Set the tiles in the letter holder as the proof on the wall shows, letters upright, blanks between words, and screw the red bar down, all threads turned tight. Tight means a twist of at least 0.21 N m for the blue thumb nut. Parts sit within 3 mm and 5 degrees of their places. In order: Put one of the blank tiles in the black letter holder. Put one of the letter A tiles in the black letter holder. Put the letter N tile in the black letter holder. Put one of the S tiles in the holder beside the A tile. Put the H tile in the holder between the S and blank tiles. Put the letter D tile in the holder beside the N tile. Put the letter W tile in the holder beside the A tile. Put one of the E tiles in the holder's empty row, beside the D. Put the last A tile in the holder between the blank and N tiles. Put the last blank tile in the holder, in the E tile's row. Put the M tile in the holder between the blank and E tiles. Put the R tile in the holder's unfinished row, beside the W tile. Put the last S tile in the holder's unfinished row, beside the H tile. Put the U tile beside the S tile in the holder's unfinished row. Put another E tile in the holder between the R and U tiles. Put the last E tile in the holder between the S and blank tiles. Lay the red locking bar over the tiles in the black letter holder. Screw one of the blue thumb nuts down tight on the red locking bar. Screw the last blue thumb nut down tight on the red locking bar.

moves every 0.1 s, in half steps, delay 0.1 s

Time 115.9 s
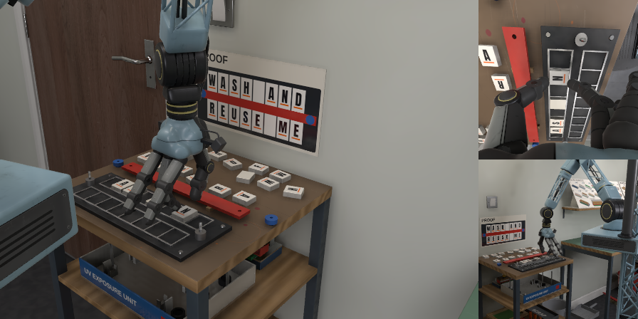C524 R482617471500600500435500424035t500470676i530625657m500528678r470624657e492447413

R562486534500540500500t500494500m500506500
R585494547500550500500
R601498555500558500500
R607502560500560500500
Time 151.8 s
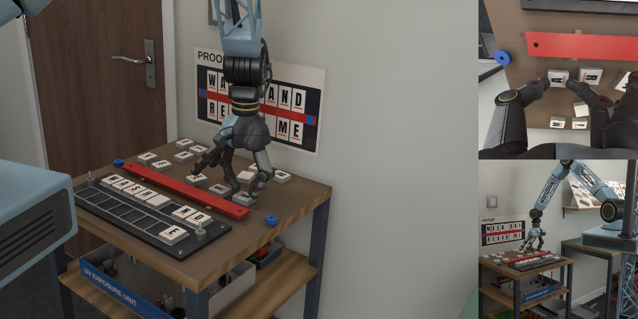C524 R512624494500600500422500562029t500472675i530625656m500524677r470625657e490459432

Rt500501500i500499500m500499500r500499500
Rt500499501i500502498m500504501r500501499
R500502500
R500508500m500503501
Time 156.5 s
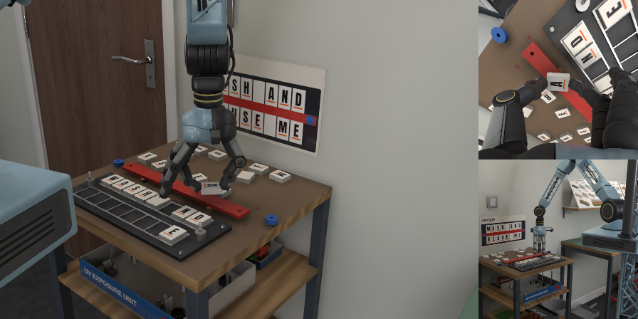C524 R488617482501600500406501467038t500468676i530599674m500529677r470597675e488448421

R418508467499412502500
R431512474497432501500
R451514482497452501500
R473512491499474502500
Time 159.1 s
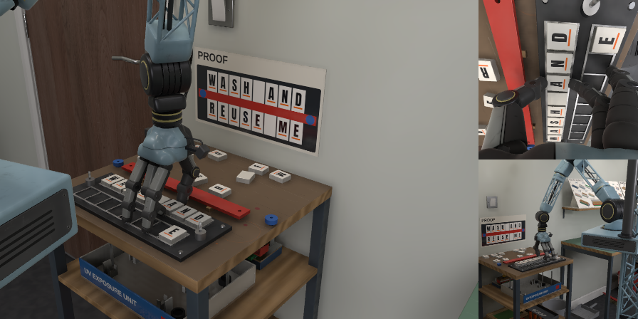C524 R472625476500600500439500421040t500467676i530595676m500530678r470595676e487452426

Rt500499500
R500496500t500499500m500500499
R500482500t500497500m500502500
R502470501t500496500m500504500
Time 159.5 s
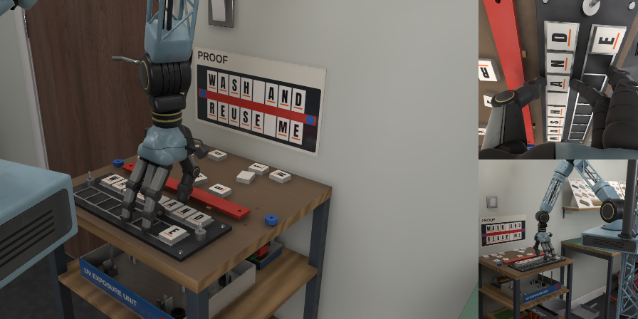C524 R472624476500600500439500421043t500465676i530595676m500531677r470596676e486451425

R509466506500506500500t500497500i500509496r500508496
R517470517500516500500i500517491r500517490
R535478542500534500500i500517490r500519489
R554484565500552500500i500516489m500501501r500516489
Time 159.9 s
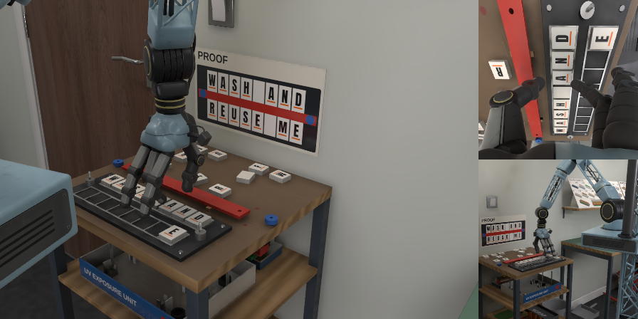C524 R475618478500600500432500426049t500463676i530607670m500535677r470608670e487448422

R570492582500566500500i500514490r500512491
R580498595500576500500i500510492r500505496
R586502601503580499500i500506495r500505496
R586506601503578499500r500504496
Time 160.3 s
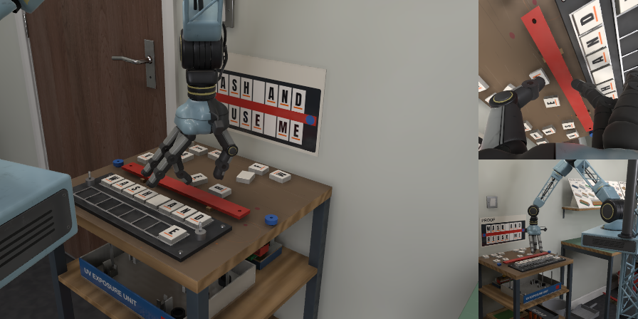C524 R493616499499600500403499476050t500462676i530623658m500536678r470622660e490456428

R584512596501576498500
R578518591501570498500r500503497
R563520575501556496500r500505496
R547520555501538496500
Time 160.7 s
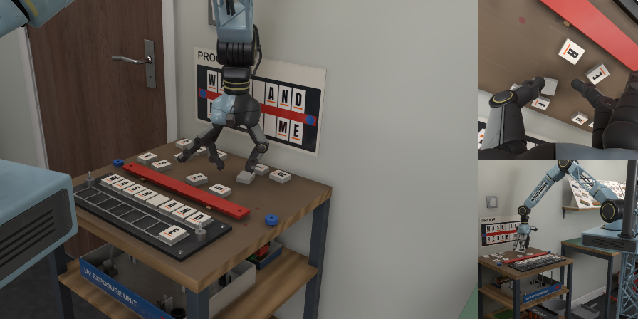C524 R509620518499600499404499527050t500462676i530625657m500536678r470622659e492468438

R527516530503520497500r500503497
R510512513503506499500
R502506501
hold
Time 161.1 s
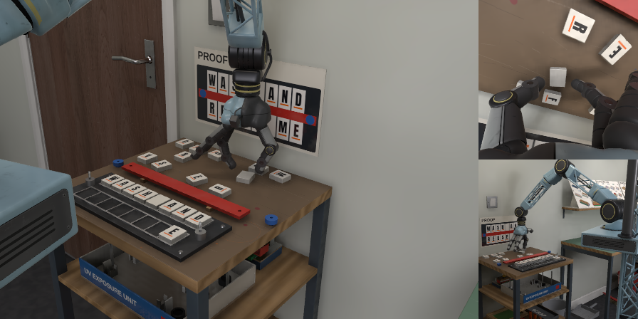C524 R513622522499600500407500536050t500462676i530625657m500536678r470625657e492472441

hold
hold
R501502498t500503500m500496500
R503506499t500501500m500498500
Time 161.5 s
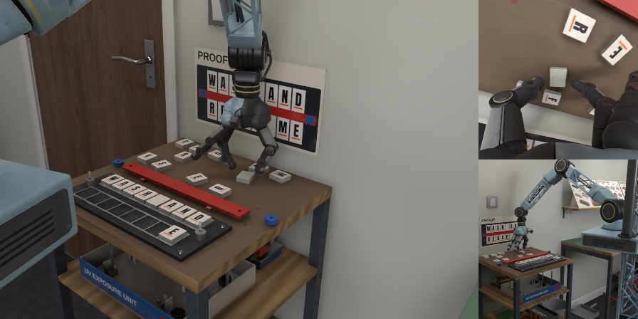C524 R513623522500600500406500535049t500463676i530625657m500535678r470625657e492472441

R502506501t500506499i500497503m500491498r500496503
R500506500t500502500i500500499m500498500r500500501
R500516500t500502500i500500499m500497500
R500526500t500508499i500498502m500490498r500497503
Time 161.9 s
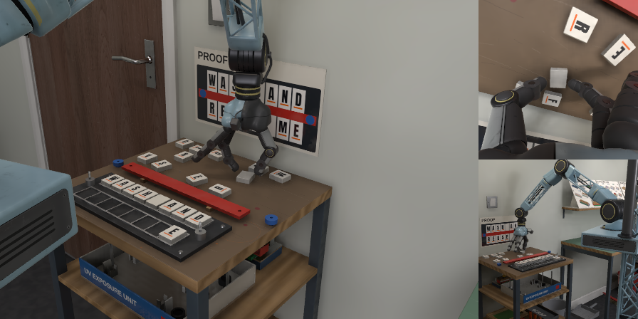C524 R513625522500600500406500535041t500466676i530621660m500530678r470624658e493474442

R500524500t500501500i500503497m500499500r500501499
R500514500m500503501
Ri500505496m500506502
Rm500503501
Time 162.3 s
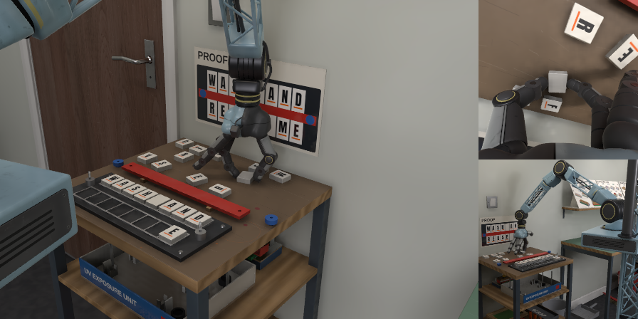C524 R513628522500600500406500535037t500468675i530621660m500528678r470624657e493476443

Rm500503501
hold
Rm500504501
hold
Rt500501500m500500501
Rt500504500m500496500
hold
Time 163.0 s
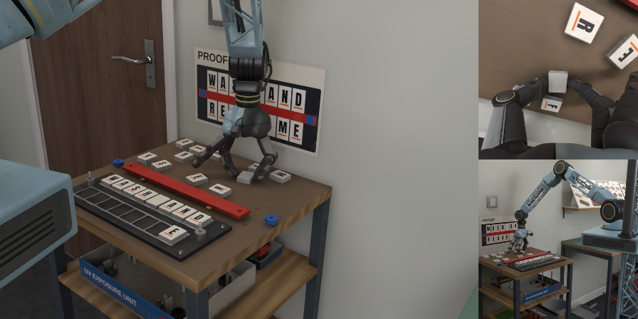C524 R513628522500600500406500535036t500469675i530625657m500528678r470624657e493476443

Rt500504500m500496500
Rt500501500i500499500m500497499
Rt500506498i500496504m500488496r500496504
R500498500t500511496i500493506m500480493r500493506
R500482500t500513496i500493506m500479493r500493506
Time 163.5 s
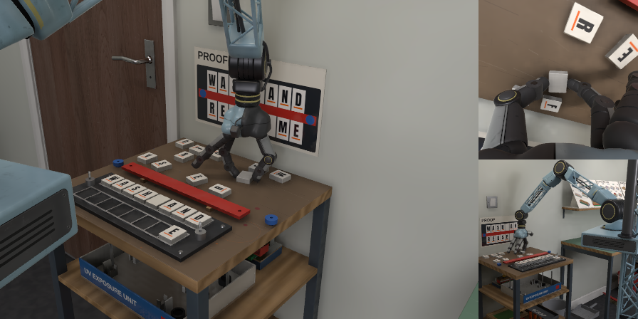C524 R513628522500600500406500535031t500471675i530623658m500525677r470623658e493476443

R498466499t500514496i500490508m500479493r500492506
R494464493i500493505r500492506
R487470484500502500500i500496503m500480493r500492506
R472478467500506500500i500498501r500492505
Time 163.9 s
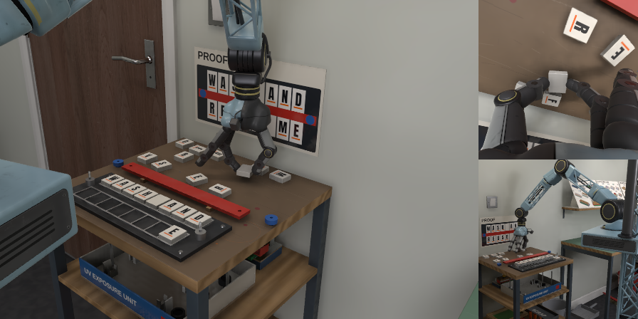C524 R512622521500600500406500535030t500471675i530609670m500524677r470613666e491470440

R456480448500508500500r500492505
R438484428500510500500r500492505
R428486415500512500500i500496502r500492505
R423490407497514501500
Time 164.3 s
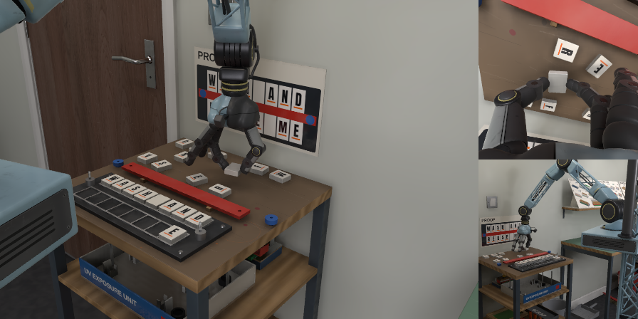C524 R502618509500600501409500541030t500471675i530608670m500524677r470603673e484458435

R420490405497514501500i500494503r500497501
R420494405499514502500i500495503
R420498405499512502500i500495503r500499500
R420504405497512501500i500496502r500497501
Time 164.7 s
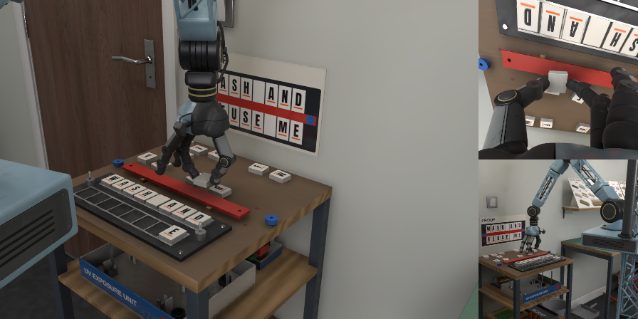C524 R484617489500600501414500551030t500471675i530601674m500524677r470599675e473446430

R421506408497512501500
R425508412499512502500
R433508419499512502500i500498500r500498501
R447510438497510501500
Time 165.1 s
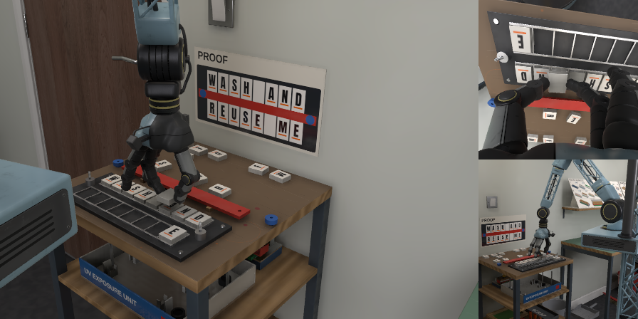C524 R468618470500600501419500558030t500471675i530598675m500524677r470596676e462439429

R461510456498506499500i500497501
R477510476
R491506490
R499504497
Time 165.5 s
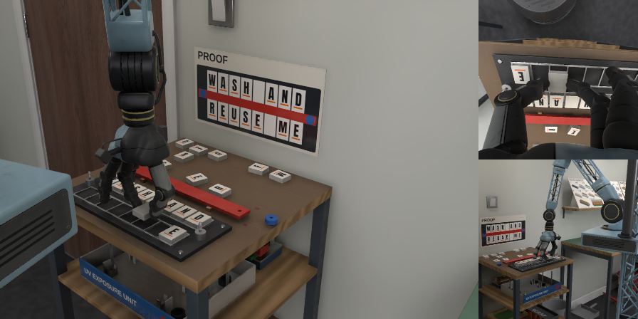C524 R461620462500600500421500561030t500471675i530594676m500524677r470594676e456439431

hold
hold
hold
R501506503499502502500
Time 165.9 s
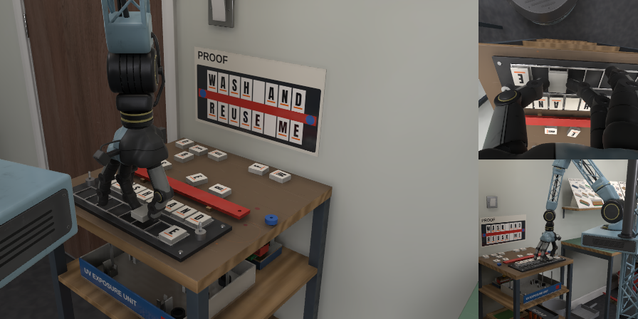C524 R461621462500600500421500561030t500471675i530594676m500524677r470594676e456439432

R501514503
R500520500500502500500
R498520499
R498516499
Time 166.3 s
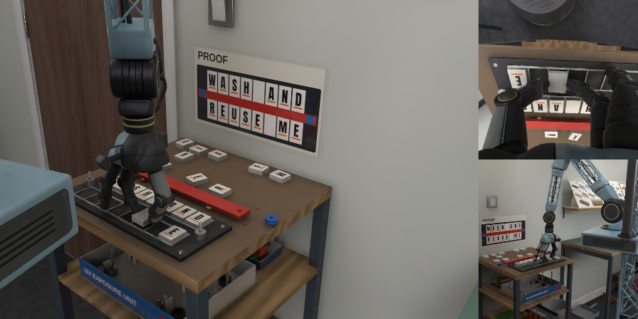C524 R461624462500600500422500562030t500471675i530594676m500524677r470594676e457442435

R500510500
hold
hold
hold
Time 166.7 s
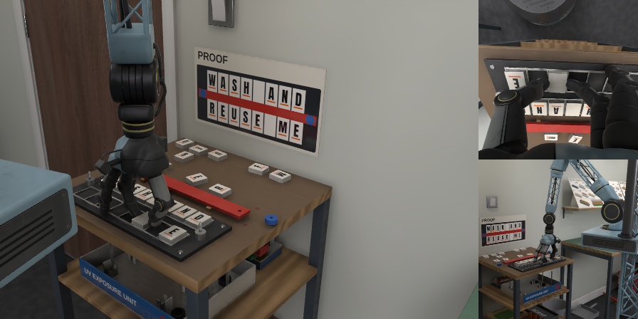C524 R461625462500600500422500562030t500471675i530594676m500524677r470594676e457443436

Rt500507498m500490497
R500500500t500501500m500499500
Rt500499500m500501500
hold
R500498500t500499500m500500499
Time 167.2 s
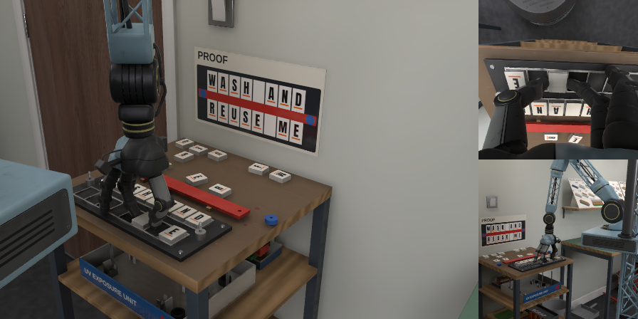C524 R461625462500600500422500562033t500470676i530594676m500526678r470594676e457443436

R500494500t500499500m500501500
R500482500t500496500m500503500
R502472501
R507470503t500498500i500514493m500504500r500514493
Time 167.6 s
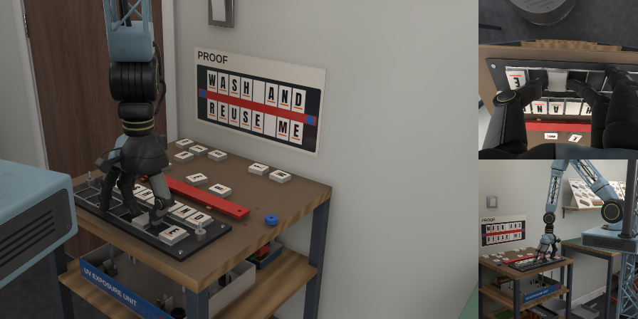C524 R461623462500600500422500562038t500467676i530594676m500528677r470594676e457440433

R517474511501500498500i500517491r500520489
R534480529503502499500i500517490r500522486
R550486546503502497500i500516489m500501501r500514490
R574490562503502497500i500514490r500510492
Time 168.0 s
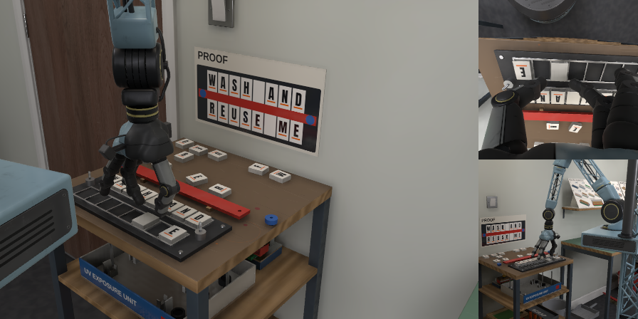C524 R466618466501600501422500563042t500466676i530612667m500531677r470616664e460438429

R587492574503504497500r500506494
R593494578506504496500i500504496r500504496
R596496582507504494500i500502498r500503498
R596500584507502494500i500504496
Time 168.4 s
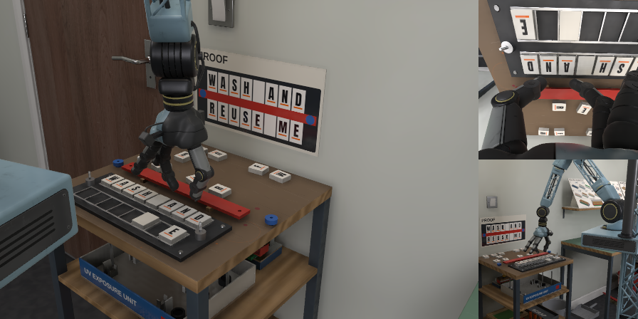C524 R485616482504600504424500565042t500466676i530621660m500532678r470623658e470443429

R596502584506502496500
R596506582506504496500
R596508582507504494500
R596510584507502494500
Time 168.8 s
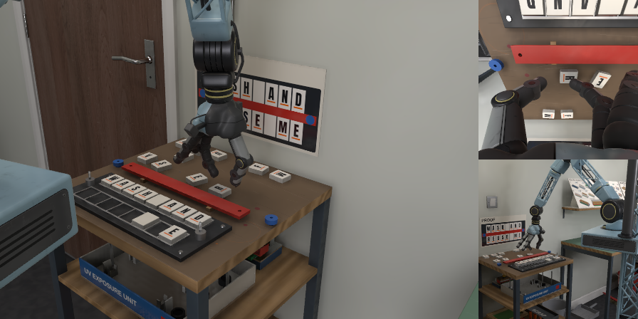C524 R505617499506600507425500567042t500466676i530622660m500532678r470625657e481453433

R595512581507502494500
R590514577507504494500
R579514571507504494500
R562514555
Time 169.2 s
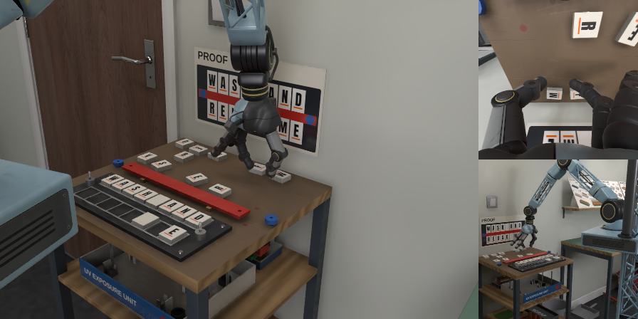C524 R523619514509599510427500568042t500466676i530622660m500532678r470625657e488462437

R545512539504500495500
R524510520
R507506509
R501502503
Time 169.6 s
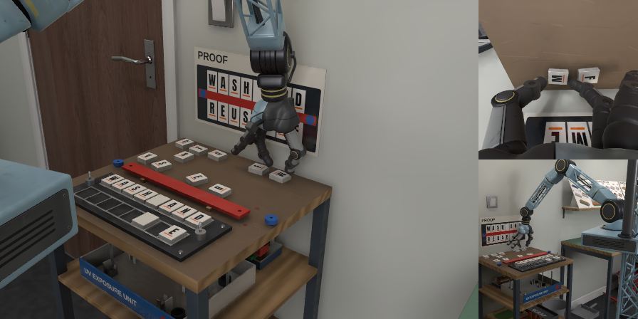C524 R534622523511599512427500569042t500466676i530622660m500532678r470625657e492471440

hold
hold
hold
R500502500t500502500i500503497m500498500
R500504500t500505500m500494500
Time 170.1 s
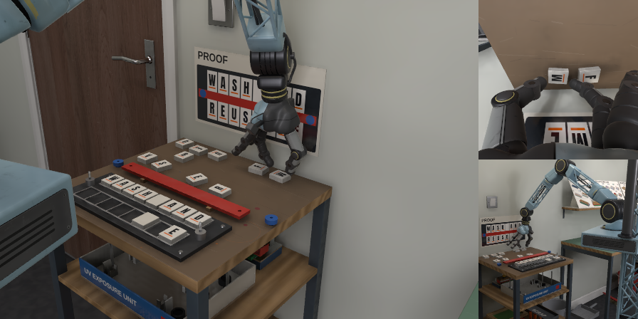C524 R534622523512598513427500569042t500466676i530621660m500531678r470625657e492471441

R500508500
R500508500500502500500t500505500m500495500
R501508498t500502500m500496499
R498506499t500507498i500501499m500489496r500497503
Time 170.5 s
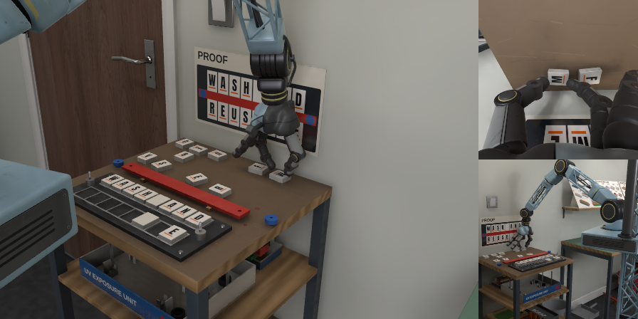C524 R534624523512598512428500569030t500472676i530621661m500525678r470625657e492472441

Rt500501500i500504496m500499500r500500499
R500500500m500503501r500501499
Ri500503497r500502498
Ri500503497
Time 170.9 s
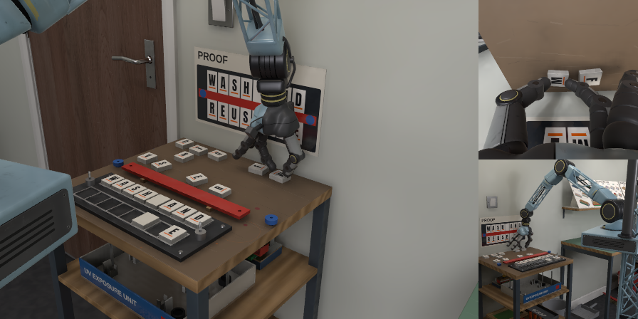C524 R534624523512598512428500569027t500473675i530619662m500524678r470625657e492472441

R500500500i500503497
R500506500i500503497
R500512500i500503497
R500514500i500503497
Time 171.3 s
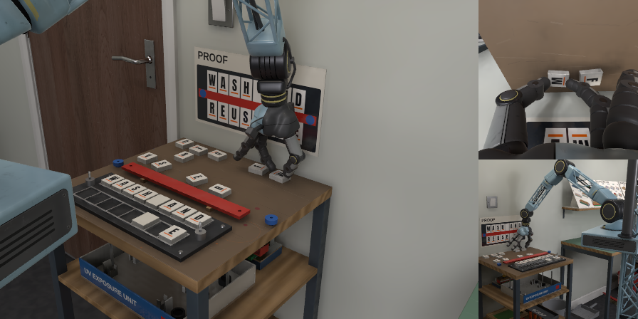C524 R534626523512599512428500569028t500473676i530617664m500525678r470625657e492473442

R500508500
R498508495i500505496
R495508491i500506495
R488506482m500502501
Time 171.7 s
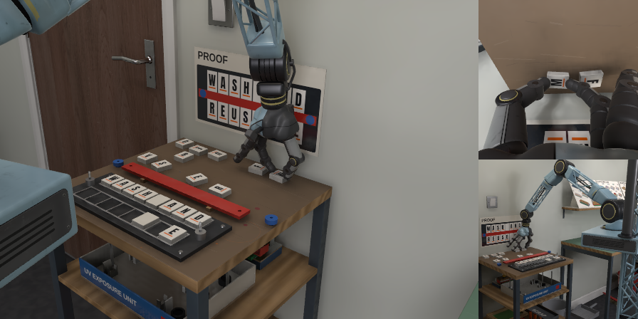C524 R534626523512598513428500569028t500473676i530617664m500524677r470625657e492473442

R484506476i500505496m500502502
R481506473i500505496
R482506475i500505496
R484506481t500500501i500503497
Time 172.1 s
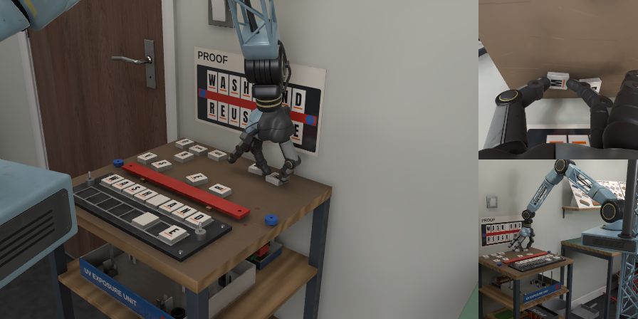C524 R530626518512598513428500569030t500473676i530622659m500526679r470625657e490469441

R490504487
R494496493
R497490497497500501500i500501499
R502484501493500508500
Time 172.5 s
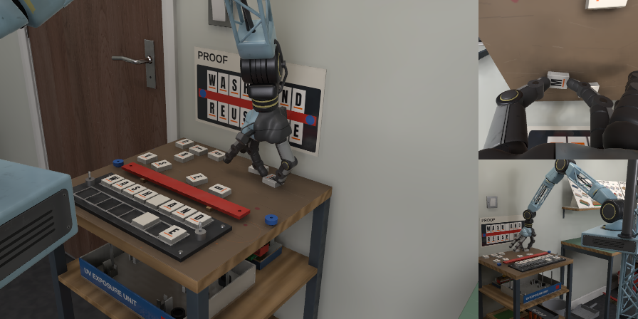C524 R529625517512599512428500569030t500473676i530624657m500526679r470625657e489468440

R507482505486500514500m500499499
R509488506483500517500t500500499
R504496506483498515500
R502498505490498509500
